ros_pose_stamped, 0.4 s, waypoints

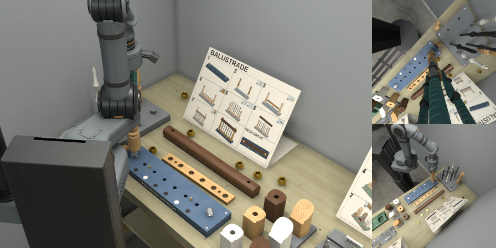R 396 -50 1136, -1 0 -100, 66 75 -1, 34. Base. Camera -885 -385 2083, 78 9 -63, 11 -99 -1
pose: {position: {x: 0.3957, y: -0.0504, z: 1.1362}, orientation: {x: -0.353, y: -0.936, z: 0.002, w: 0.002}}
gripper: {position: 0.0340}
base: {forward: 0.0000, left: 0.0000, turn_left: 0.000}

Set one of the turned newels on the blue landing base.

pose: {position: {x: 0.3945, y: -0.0500, z: 1.1323}, orientation: {x: -0.354, y: -0.935, z: 0.002, w: 0.004}}
gripper: {position: 0.0277}
base: {forward: -0.0004, left: -0.0005, turn_left: 0.000}
